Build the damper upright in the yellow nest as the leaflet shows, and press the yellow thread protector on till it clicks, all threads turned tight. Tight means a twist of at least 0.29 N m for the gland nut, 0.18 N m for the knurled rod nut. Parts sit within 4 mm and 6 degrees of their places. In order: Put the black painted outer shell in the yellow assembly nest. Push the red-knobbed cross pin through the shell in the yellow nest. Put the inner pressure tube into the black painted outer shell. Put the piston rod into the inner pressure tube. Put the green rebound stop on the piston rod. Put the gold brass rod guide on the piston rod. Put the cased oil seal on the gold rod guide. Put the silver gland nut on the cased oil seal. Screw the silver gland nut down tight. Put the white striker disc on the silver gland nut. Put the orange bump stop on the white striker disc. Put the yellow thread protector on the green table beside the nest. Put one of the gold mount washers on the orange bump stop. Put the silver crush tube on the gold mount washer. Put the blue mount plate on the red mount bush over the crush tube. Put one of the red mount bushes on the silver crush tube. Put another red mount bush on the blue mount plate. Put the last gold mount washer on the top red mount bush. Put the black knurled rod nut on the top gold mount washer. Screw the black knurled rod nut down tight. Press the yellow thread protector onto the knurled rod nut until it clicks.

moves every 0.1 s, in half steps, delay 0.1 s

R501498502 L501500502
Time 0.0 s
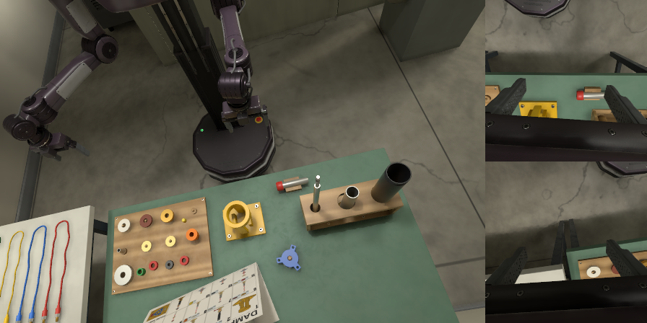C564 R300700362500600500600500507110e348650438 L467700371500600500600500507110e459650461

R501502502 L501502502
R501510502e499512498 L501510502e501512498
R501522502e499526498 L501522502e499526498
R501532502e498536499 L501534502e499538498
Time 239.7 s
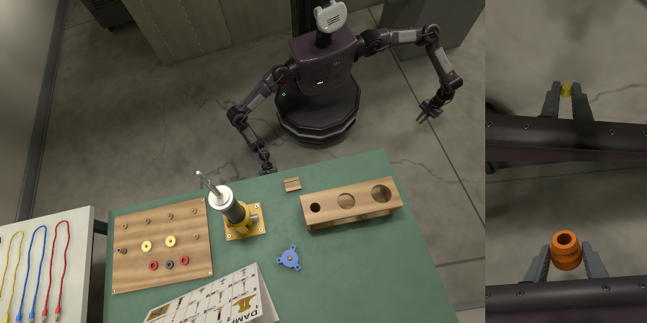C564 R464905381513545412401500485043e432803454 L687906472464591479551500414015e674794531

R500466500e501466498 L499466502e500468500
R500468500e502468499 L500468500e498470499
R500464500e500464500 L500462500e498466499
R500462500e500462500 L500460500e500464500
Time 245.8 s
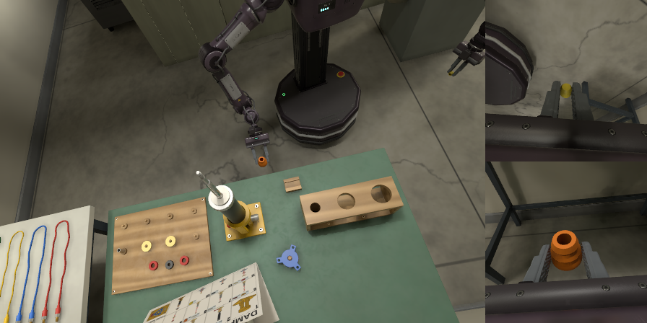C564 R464799381513545412401500485042e432698454 L688800472464591479551500414015e674689531

R500456500e500456500 L498454501e500460500
R500456500e500456500 L498454501e500460500
R499456502e500456500 L499456502e500460500
R499458502e500458500 L500458500e501460498
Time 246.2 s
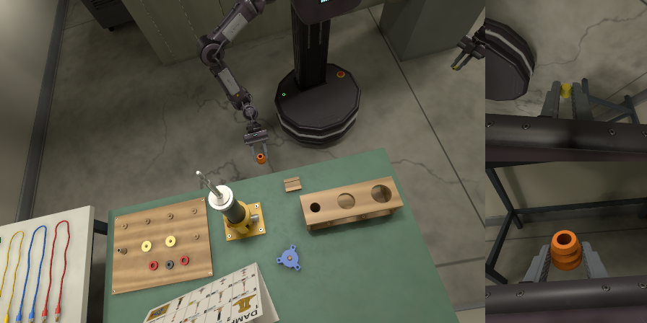C564 R464790381513545412401500485042e432689454 L688790472464591479551500414015e674680531

R499460502e500460500 L499460502e500462500
R499462502e500462500 L498460501e500464500
R500462500e500462500 L498460501e500464500
R498462499e500462500 L499462502e500466500
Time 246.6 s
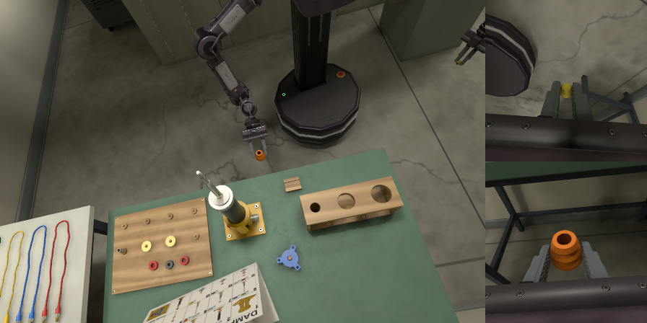C564 R464781381513545412401500485042e432680454 L687782472464591479551500414015e674671531

R498466501e502464499 L499466502e499470498
R499464502e502462499 L499462502e499466498
R500458500e500460500 L499458502e500462500
R499460502e500462500 L498462501e500464500
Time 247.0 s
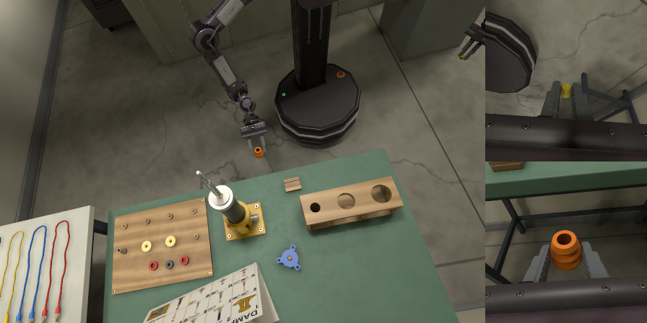C564 R464773381513545412401500485042e432672454 L688774472464591479551500414015e674663531

R499462502e500462500 L498462501e500466500
R499462502e500462500 L500460500e500466500
R498464499e500464500 L499462502e500466500
R498466501e500466500 L499464502e500468500
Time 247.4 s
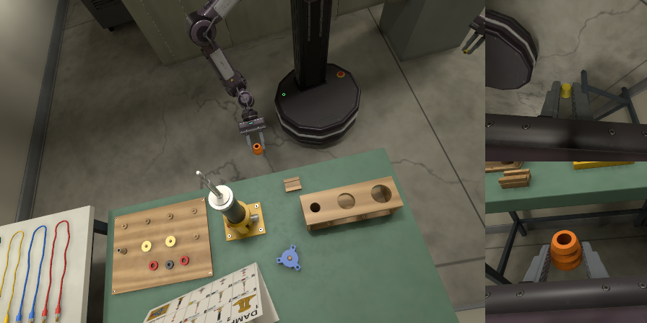C564 R464765381513545412401500485042e432664454 L688766472464591479551500414015e674655531

R499468502e502468499 L498468501e498472499
R499466502e502466499 L498466501e499468498
R500462500e500462500 L499462502e500464500
R499464502e500464500 L499464502e500468500
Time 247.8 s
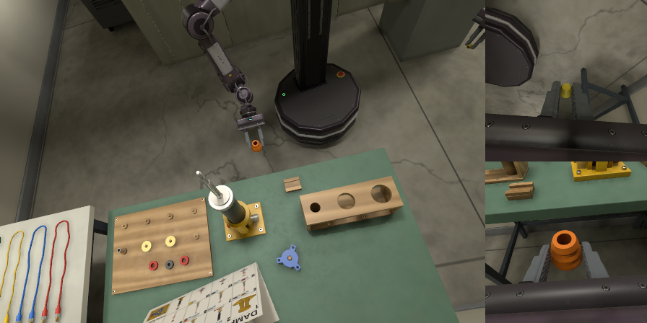C564 R464757381513545412401500485042e432656454 L688758472464591479551500414015e674647531

R499468502e502466499 L498466501e498472499
R499470502e505470497 L499468502e497474497
R500476500e507474496 L499476502e497478495
R498484501e505482497 L498484501e499486498
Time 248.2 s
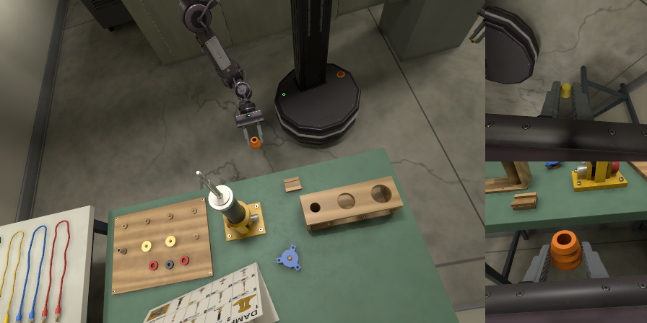C564 R464750381513545412401500485042e432649454 L688751472464591479551500414015e674640531

R498490501 L498490501
hold
hold
hold
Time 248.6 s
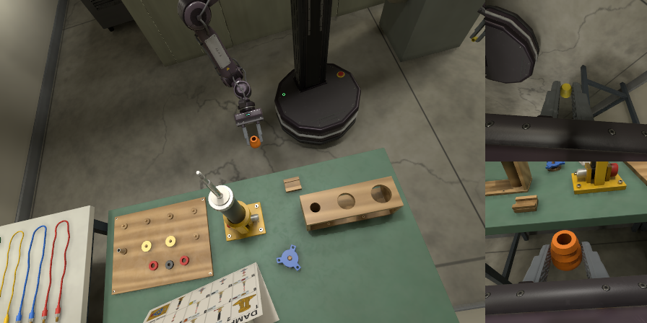C564 R464749381513545412401500485042e433647453 L688750472464591479551500414015e674638531

R504490499500500492500 L483496493498510493500
R511480499501500484500 L465494484498520487500
R518470497499500475500 L451490476497530480500
R524458496500498465500 L444488469496536476500
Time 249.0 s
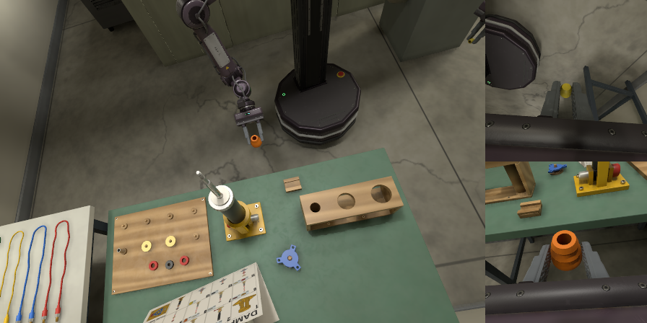C564 R465746381517544412401508485042e432645454 L683749469468593481542496409015e674636531

R533446495501498454500 L439488466495538474500
R537438494502498449500 L438488463495540474500
R539436495505496445500 L440488464497540474500
R539434495508494444500 L440490464496540476500
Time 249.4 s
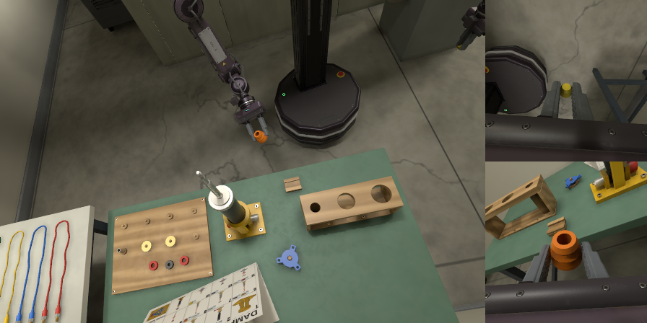C564 R473734379532537413411542485042e429641457 L670747462482597486511488401015e675634531

R540434497509492446500 L437490465496540476500
R542434499511492447500 L437488465495538474500
R540434499513492448500 L440488464495538474500
R539434501515490448500 L439490466497540474500
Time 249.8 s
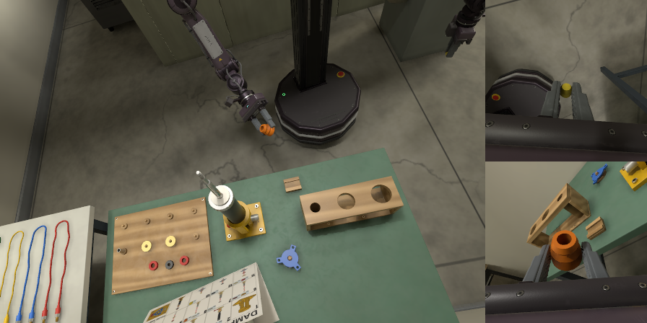C564 R482720378550526417436576486042e426636460 L656745453497599486479486403015e674641528

R541434503517488449500 L438488468497540474500
R540436505518488451500 L438486468495538474500
R541434508520486452500 L436488469495538474500
R541434510522484452500 L435488471497540474500
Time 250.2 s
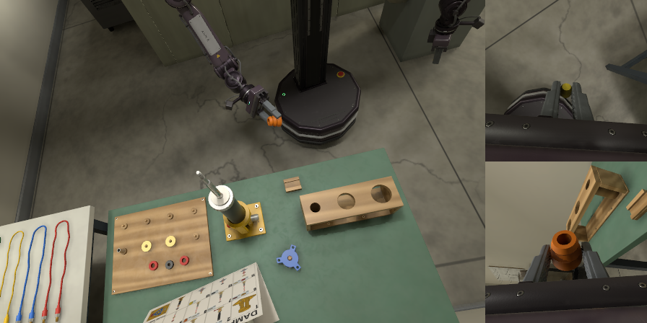C564 R490708378563516424466594492042e424632462 L644743447510598483452490413015e671650522

R542434512524482453500 L435488471496540476500
R543434516525480455500 L434488471494538477500
R543434518527480458500 L434488471485538485500
R543434518529478458500 L431486472477540493500
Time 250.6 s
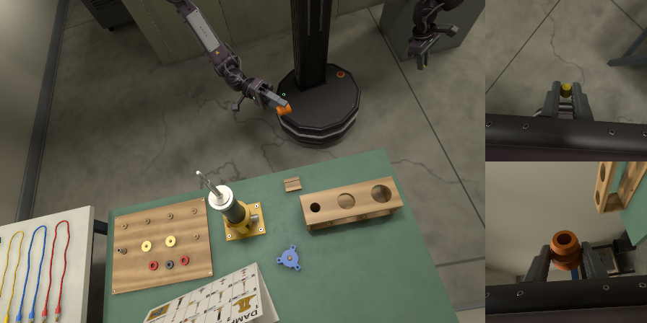C564 R500692381577503436506599511042e423629464 L627740439522594472425498434015e665661513

R544432521529476458500 L432486476473540499500
R545432525530476461500 L430486476473540501500
R542434527531474463500 L430484476473540501500
R542434527533472466500 L429484478473540501500
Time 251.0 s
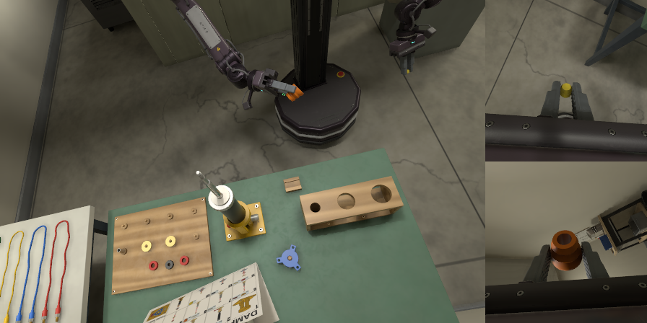C564 R510678385586490450531588536042e423628465 L612738433512586451408491461015e667657515

R544436529532472468500 L429484480473540501500
R545434532532470468500 L429484480471540500500
R545434534534468470500 L428482482471540500500
R544434535535466473500e504498487 L427482485471540498500
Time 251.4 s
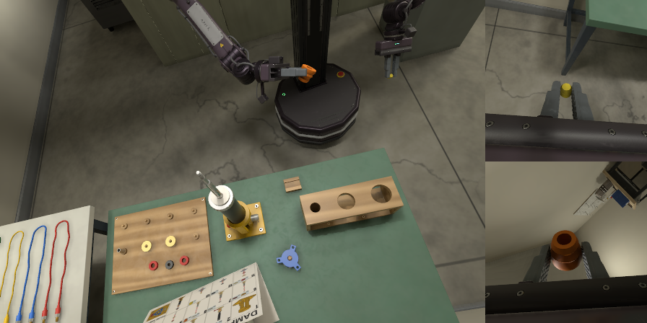C564 R519663391592478466539566564042e423627464 L595735429495575434401487493015e667657512

R543436537534466474500e504498485 L427484487473540499500
R543434537534464476500e504502485 L425484487473540499500
R543436539535464481500e506504487 L424484489473540499500
R544436542535462481500e507506481 L422482490473542501500
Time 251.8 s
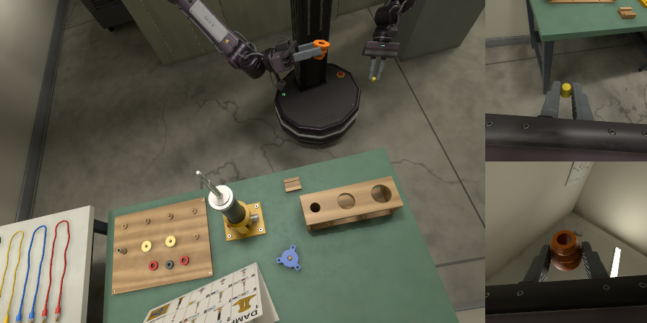C564 R529649399593467484529539588042e424627462 L579731425474561425404490526015e664661508

R544434542534460483500 L425484493475540501500
R542436541533460487500 L429484492477538500500
R537444538530464490500 L443488494482530499500
R530452532525470493500 L461490497485522500500
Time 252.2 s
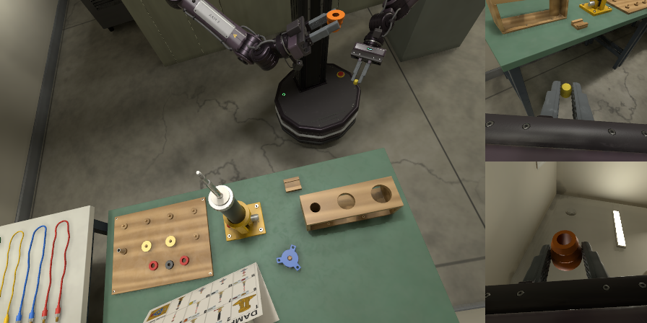C564 R538636407591458502504512599042e425628458 L562728423452547426415498553015e661664502

R522464525518478495500 L479494500
R515476519511486497500
R509488511505492497500 L501498504500500500500
hold
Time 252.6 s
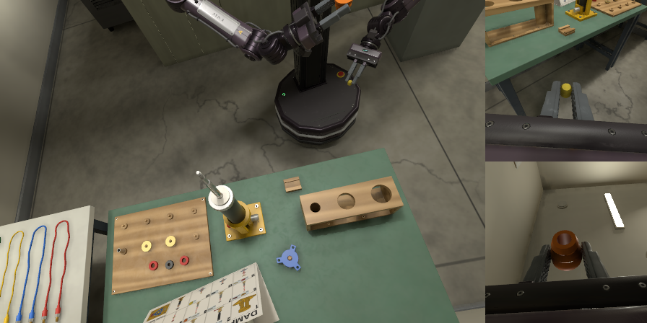C564 R542629412588454510489500599042e427629456 L558727423447543427419500559015e659665500

hold
R499498502
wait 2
R501498504
R503498505
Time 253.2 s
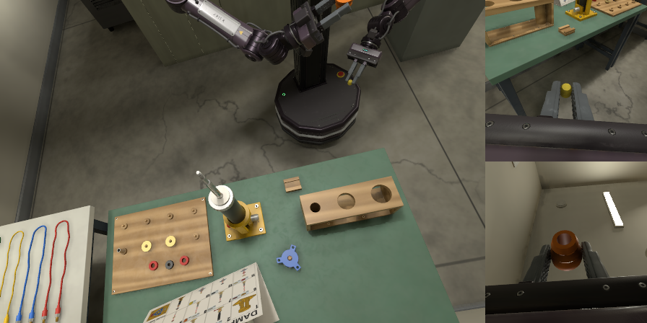C564 R542629412588454510489500599042e427630455 L559727423447544427419500559015e659665500

R503498505
hold
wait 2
B501497500
B503491500
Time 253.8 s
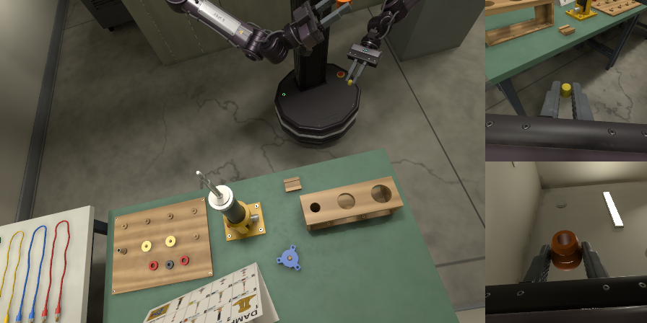C564 R543629412588454510489500599042e427630455 L559727423447544427419500559015e659665500

B506483500
B508477500
B510471500
B512465500
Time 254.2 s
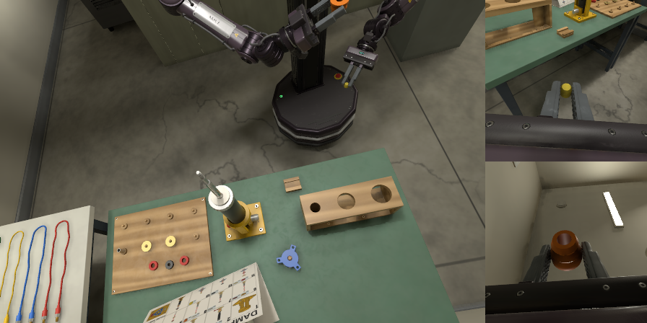C564 R538629409588454510489500599042e422630451 L553727419447543427419500559015e654665496

B514460500
B516455500
B517450500
B519446500
